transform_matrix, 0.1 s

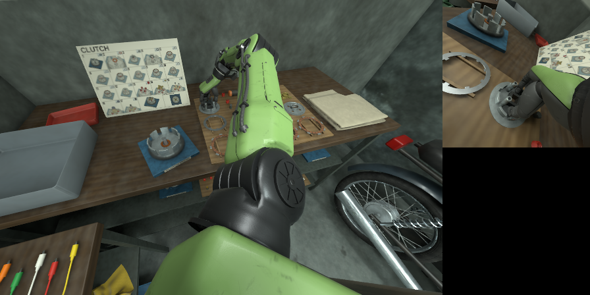R 399 -631 33, 0 0 -100, 77 64 0, 23, tips 15 21 124, 15 73 125, 7 43 74, -10 40 66. Base. Head -66 52. Camera 80 -69 493, 25 -56 -79, -91 -41 0
matrix: -0.640 0.768 0.000 0.399 0.768 0.640 -0.004 -0.631 -0.003 -0.002 -1.000 0.033; gripper: 0.023; thumb: 0.015 0.021 0.124; index: 0.015 0.073 0.125; middle: 0.007 0.043 0.074; ring: -0.010 0.040 0.066
base: 0.000 0.000 0.000
head: -1.153 0.909

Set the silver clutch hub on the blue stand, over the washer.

matrix: -0.641 0.767 -0.001 0.399 0.767 0.641 -0.001 -0.631 0.000 -0.002 -1.000 0.032; gripper: 0.015; thumb: 0.015 0.026 0.124; index: 0.015 0.068 0.125
